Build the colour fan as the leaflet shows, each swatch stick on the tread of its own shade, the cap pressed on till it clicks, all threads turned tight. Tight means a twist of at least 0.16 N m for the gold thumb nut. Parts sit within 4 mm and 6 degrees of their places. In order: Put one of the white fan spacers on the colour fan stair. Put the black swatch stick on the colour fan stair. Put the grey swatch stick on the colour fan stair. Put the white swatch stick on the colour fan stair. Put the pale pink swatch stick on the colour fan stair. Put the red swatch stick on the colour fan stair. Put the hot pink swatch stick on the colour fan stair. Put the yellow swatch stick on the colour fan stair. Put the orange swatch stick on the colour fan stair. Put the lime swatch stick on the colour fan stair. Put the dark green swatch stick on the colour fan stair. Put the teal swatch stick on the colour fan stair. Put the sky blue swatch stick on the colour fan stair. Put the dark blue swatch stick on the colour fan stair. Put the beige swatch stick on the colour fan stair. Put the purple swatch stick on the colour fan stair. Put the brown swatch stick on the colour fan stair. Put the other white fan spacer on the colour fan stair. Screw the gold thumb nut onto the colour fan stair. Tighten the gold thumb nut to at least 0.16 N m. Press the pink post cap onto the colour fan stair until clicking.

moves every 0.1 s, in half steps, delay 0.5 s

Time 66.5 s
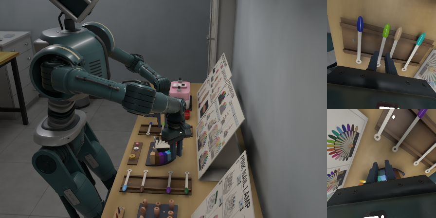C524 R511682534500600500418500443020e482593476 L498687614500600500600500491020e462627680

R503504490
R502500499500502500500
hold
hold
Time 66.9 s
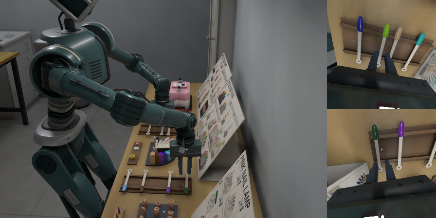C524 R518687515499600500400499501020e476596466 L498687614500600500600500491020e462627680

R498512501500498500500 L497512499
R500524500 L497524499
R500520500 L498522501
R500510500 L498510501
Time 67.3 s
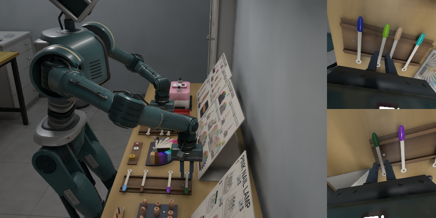C524 R519688512500600500400500509020e474597464 L498687614500600500600500491020e462627680

L500502500
hold
R500500500500500500480 L500500500500500500480
hold
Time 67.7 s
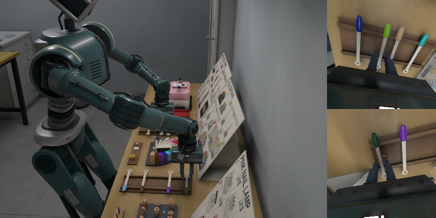C524 R519691512500600500400500509020e475599465 L497690613500600500600500491020e462628679

L500500500
hold
hold
hold
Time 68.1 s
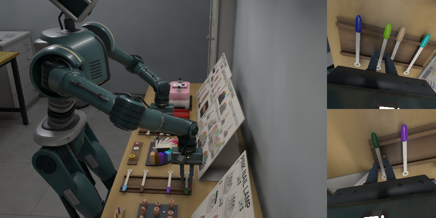C524 R519692512500600500400500509020e475599465 L497691614500600500600500491020e461629679

R498474501500494500500e500478496 L500474496500506500500e513488499
R494450502500482500500 L501448482500516500500e524482497
R487444501500454500500 L504444451500544500500
R479452502500426500500 L505452416501576502500
R475458502498414501500 L505458401503592501500
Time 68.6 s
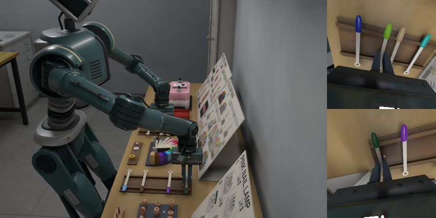C524 R519692512500600500400500509008e475599465 L497691614500600500600500491008e461629679

R475460502498410501500 L507460400500594500500
R475460502499410503500 L507458400500594500500
R476460503501414502500e488472487 L504460399500594500500e563478412
R479468502500428500500 L504470399500592500500e556474410
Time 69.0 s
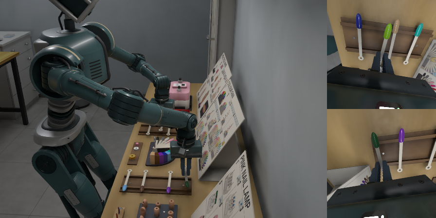C524 R518684513500600500400500491008e474594463 L498683608500600499597499475008e466627677

R486476502500446500500 L507482405500590500500
R494488500498472501500 L504500421500576500500
R498496501 L504514440500556500500
L502512469498530501500
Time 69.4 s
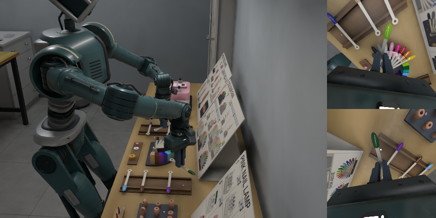C524 R512675513500600500427500431008e471588459 L499673587500600500557500418008e481627659

L501504491
hold
L500500500500500500500
hold
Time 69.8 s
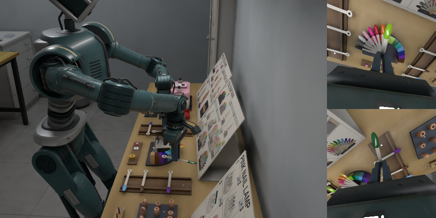C524 R509669513500600500461500408008e469585457 L500670567500600501495501400008e491622640

L500504500
L500508500
L500510500
L500516500
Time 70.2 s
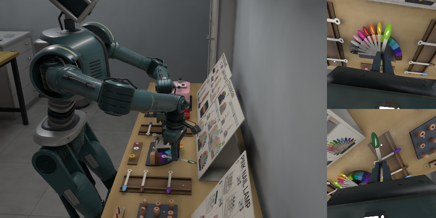C524 R509669513500600500461500408008e469584457 L500671563500600500482500402008e492622637

L500530500
L500544500
L498550501
L500546500
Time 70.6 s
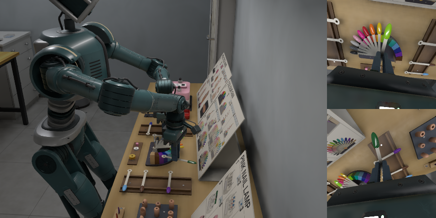C524 R509669513500600500461500408008e469585457 L500672563500600500482500402008e492622637

L500532500
L500514500500500500510
L500504500500500500509
hold
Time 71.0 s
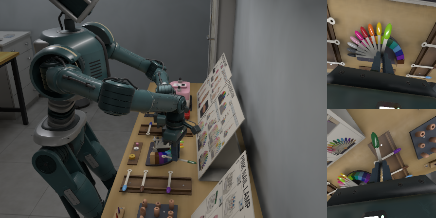C524 R509669513500600500461500408008e469585457 L500678562499600500482500402008e490625637

hold
hold
hold
L503478507500492500500
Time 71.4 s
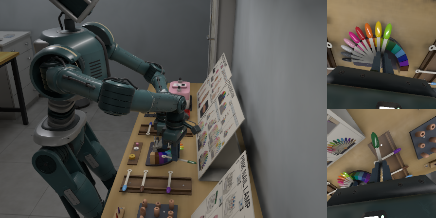C524 R509669513500600500461500408008e469585457 L500685562499600500482500402008e489628636

R500500504 L508458520500480500503
R495500524 L523472551499452498500e497488546
R490500549 L537498580499424498500e482498568
R484500578500498500500 L540510594500410500500e472506574
R481500596 L541512596500408500500e468506569
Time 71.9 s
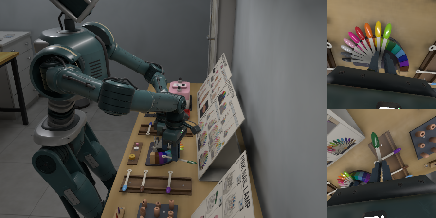C524 R509669513500600500461500408008e469585457 L500685562499600500482500402017e489628636

R477502604 L541512596500408500500e466504566
R477500609 L541512596500406500500e466502559
R477502609 L540514594500408500500e466502555
R479506601503500501500 L539514590500412500500e469500547
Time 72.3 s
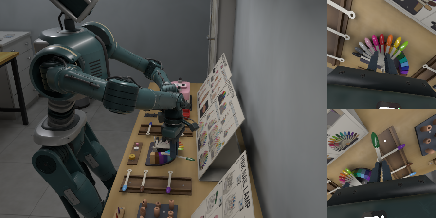C524 R507669521500600500461500408008e472585460 L506681576500600500526500403020e487626646

R481512581 L533518575500426500500e475500534
R487516559 L524518555500446500500
R493512531 L514512529502470499500
hold
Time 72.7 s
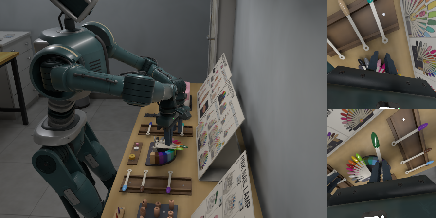C524 R502669544500600499461499408008e482586475 L515683596500600500582500443020e480627661

L500500500
hold
hold
R501502502
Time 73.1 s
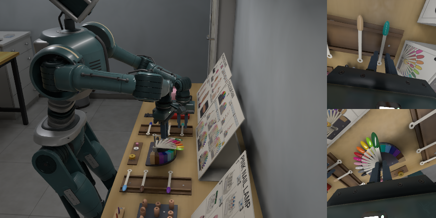C524 R499672560499600500461500408008e488589490 L521687611499600500599501490020e474627668

R501506502
R500510500
R500516500
R500528500
R502542499 L500502500
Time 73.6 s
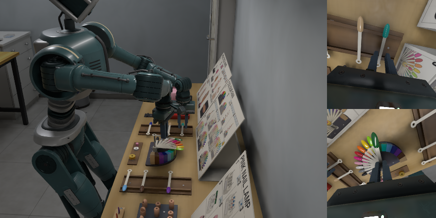C524 R499672560500600500461500408008e489590491 L522687611500600500600500491020e474628669

R502548499 L497512499
R500544500 L497524499
R500530500 L497520499
R500514500 L498510501
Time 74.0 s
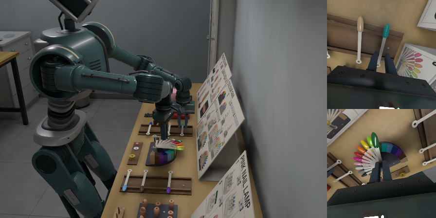C524 R499674560500600500461500408008e489591491 L522687611500600500600500491020e474628669

hold
hold
R500500500500500500510 L500500500500500500480
R500500500500500500509
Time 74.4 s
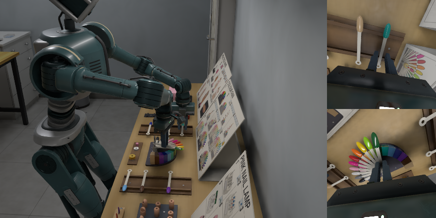C524 R499684560499600500461500408008e489597493 L521690611500600500600500491020e473628668

hold
hold
hold
hold
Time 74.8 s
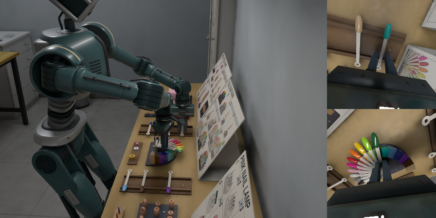C524 R499686560500600500461500408008e488598493 L521691611500600500600500491020e473629668

R497476497500504500500 L497474493500508500500
R488454487500512500503 L492450481500520500500
R466460460500534500500 L482448456500550500500
R443482428500558500500 L471460428500580500500
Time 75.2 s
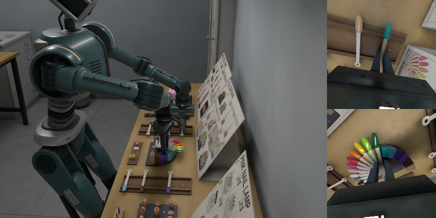C524 R499686560500600500461500408017e488598493 L521691611500600500600500491008e473629668

R431496414500572500500 L464466415500594500500e536488462
R428502413500574500500 L464466415501594502500e540484456
R429514415500574500500 L464466415501594502500
R428524413500572500500 L465466413501596502500
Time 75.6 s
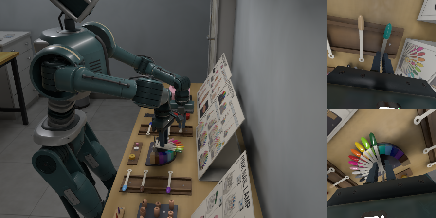C524 R497680558500600500455500411020e488595491 L520684609500600500598500479008e474627668

R429532415500572500500e432522422 L465466413500596500500
R433534419500568500500 L464468415500596500500
R445532434498556501500 L464480417501594502500
R459526452498540501500 L465492419501590502500
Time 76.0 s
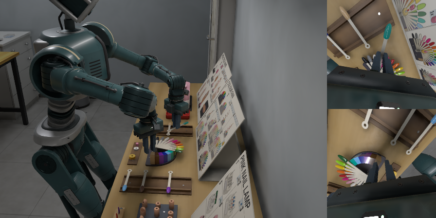C524 R482679540500600501416500446020e481594473 L512676590500600500562500421008e481625661

R479514476500520500500 L470506432498576501500
R493504492500506500500 L478516451498558501500
L489514474500532500500
hold
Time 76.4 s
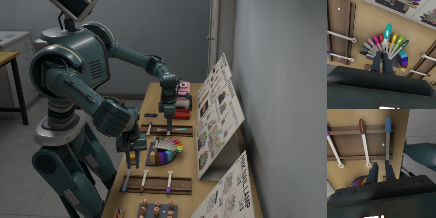C524 R467685522500600501400500495020e466599455 L504669572501600500493500400008e489622647

hold
hold
L500502500
L502504499500500500500
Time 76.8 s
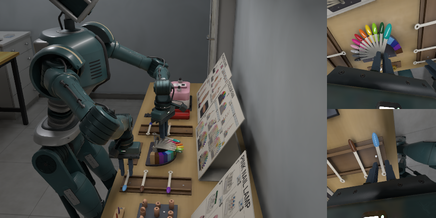C524 R463688517500600500400500509020e458601449 L498671559500600500445500417008e493621634

L502508499
L500516500
L500528500e498504501
R500504500 L500538500
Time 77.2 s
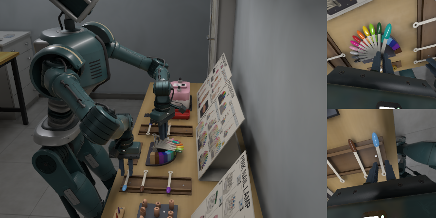C524 R463688518500600500400500509020e458601450 L498671558500600500443500418008e493621633

R502514499 L500544500
R502524499 L500542500
R502520499 L500530500
L500514500
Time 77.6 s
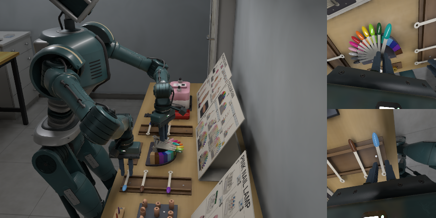C524 R463688518500600500400500509020e458601450 L498674558500600500443500418008e493621633

R500502500
hold
hold
R500500500500500500480 L500502500501500502510
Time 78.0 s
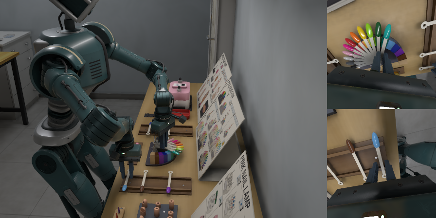C524 R463691517500600500400500509020e458602450 L499683558500600500444500417008e491624633

L500502500501500502509
hold
hold
hold
hold
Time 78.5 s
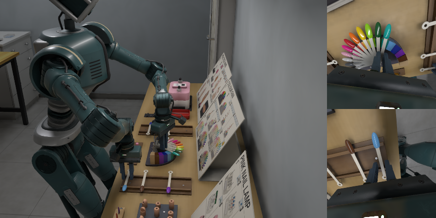C524 R463692517500600500400500509020e458603450 L499684558500600500443500418008e491625633

L500474500
L499446503500498500503
L495426515500484500500
L490424534500464500500
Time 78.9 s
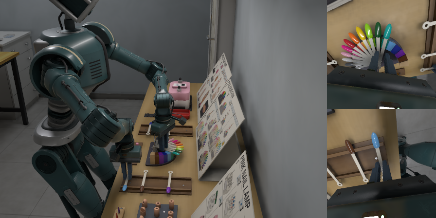C524 R463692517500600500400500509008e458603450 L499684558500600500443500418017e491625632

L483454559500440500500
R501494502 L478492578500418500500e477512576
R508472510500494500500 L475520588500408500500
R518448523500486500500 L473532589500408500500
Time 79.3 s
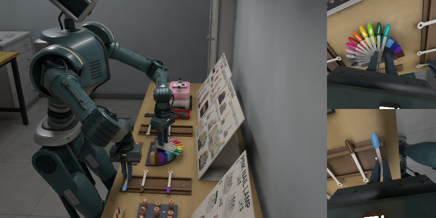C524 R463692517500600500400500509008e458603450 L498676559500600500445500416020e492623633

R543442552500470500500e557466539 L473538589500408500500
R566448579498452501500 L475538588500408500500
R579452593499444503500 L476540590500408500500
R578452596501442502500 L473540589500408500500
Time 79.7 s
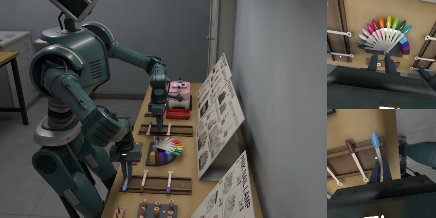C524 R464690518500600500400500508008e458603450 L494669572500600500492500400020e490622644

R578454596502442499500 L473538587500408500500e428494577
R576462592502444499500 L475536583500412500500e430484572
R566488577500452500500 L480530568500426500500e441482556
R549510558500464500500 L484522552500446500500
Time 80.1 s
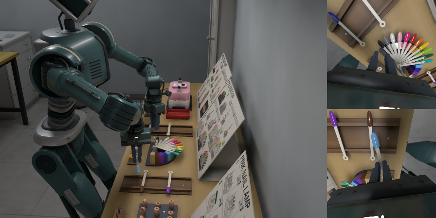C524 R474679530500600500402500480008e470596459 L489677592500600500558500418020e478628663

R525514531502480499500 L492512527500470500500
hold
hold
R499500498500500500500
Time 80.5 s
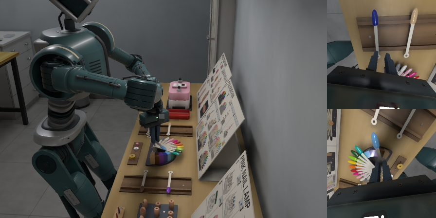C524 R491670550500600500419500442008e484590478 L483685610500600500596500472020e462627680

hold
hold
R502504499
R502506499
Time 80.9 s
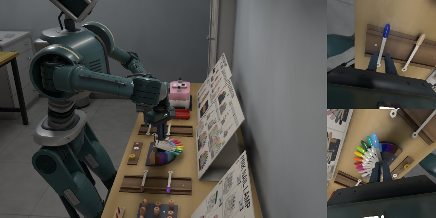C524 R496672556500600500427500432008e487592486 L482687615500600500600500492020e455625685

R500510500
R500516500
R500526500
R500536500 L500502500
R500540500 L498514501
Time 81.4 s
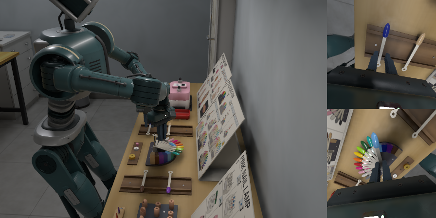C524 R496673556500600500427500432008e487592486 L482687615500600500600500491020e456625685

R500540500 L498524501
R502526499 L498520501
R500512500 L498510501
R500504500
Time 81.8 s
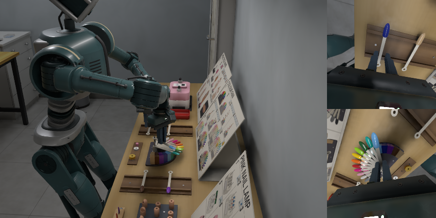C524 R496677556500600500427500432008e487594487 L482687615500600500600500491020e456625685

hold
hold
R500500500500500500510 L500500500500500500480
R500500500500500500509
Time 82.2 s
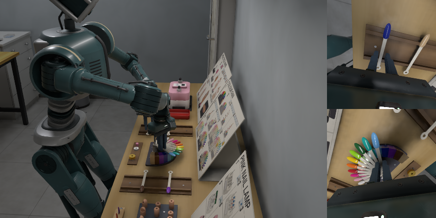C524 R496684556500600500427500432008e487598488 L481691615500600500600500491020e455626685

hold
hold
hold
hold
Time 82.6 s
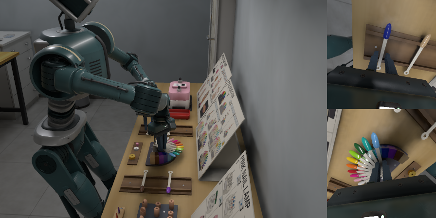C524 R496685556500600500427500432009e487599488 L481691615500600500600500491020e455627685

hold
hold
R502476488500504500500 L501474493500508500500
R503458471500514500503 L505450481500522500500
R509470432500532500500 L512450454500552500500
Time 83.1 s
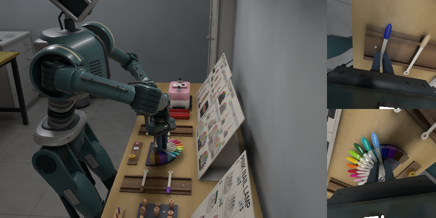C524 R496685556500600500427500432017e487599488 L481691615500600500600500491008e455627685

R513494393500548500500e460484413 L517460430500582500500
R514504376500558500500e448484403 L519466419503596501500
R514506376500558500500 L519468419502596499500
R514506376500558500500 L517468420500596500500e572494428
R512506381498556501500 L518468417500598500500e569484427
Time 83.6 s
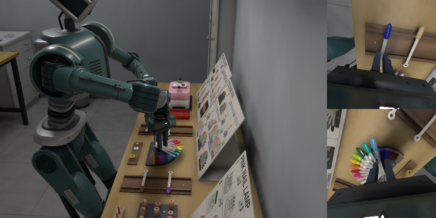C524 R497679552500600501422500438020e486596484 L482684612500600500598500478008e457626684

R511504400498548501500 L518468417500596500500
R509502425500536500500 L519470419501596502500
R505502459500520500500 L520474421501598502500
R501502487 L519478419500598500500
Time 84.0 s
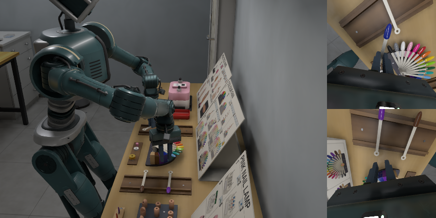C524 R500680525500600501403500476020e475593465 L486677595500600500560500420008e471629670

L519492419498598501500
L518506422500594500500
L514514434499578498500
L511516452499560498500
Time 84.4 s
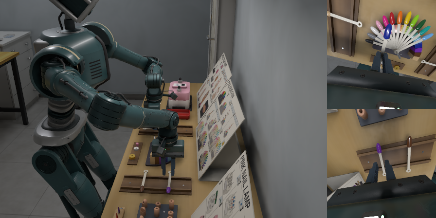C524 R502680506500600501400500508020e463592452 L490670577500600501490500400008e485625653

L507510475498534501500
hold
hold
hold
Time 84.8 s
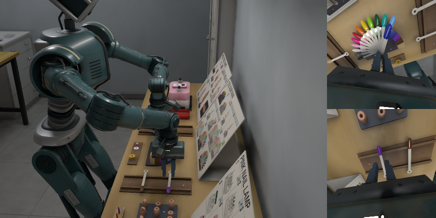C524 R502681505500600500400500509020e462592451 L494669560500600501427500431008e493620636

L497504499
L497508499
L497512499502500499500
L500516500
